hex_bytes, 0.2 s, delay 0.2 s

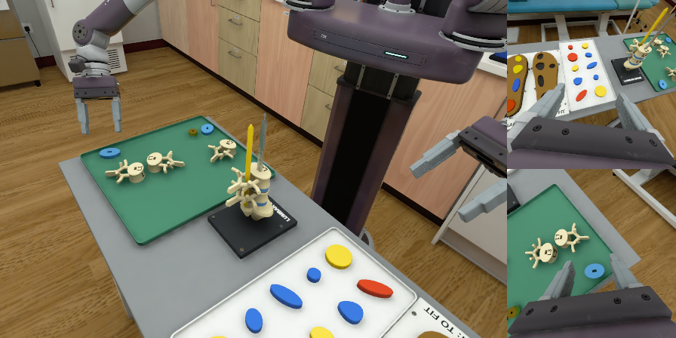R -346 443 673, 13 81 -58, -98 1 -22, 64. L 311 315 361, -72 66 -24, -27 5 96, 94. Base. Camera 532, 4 63 77, 100 -6 0

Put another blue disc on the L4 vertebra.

7F67FD8057FD81A7F6509800800800800800800000800800800
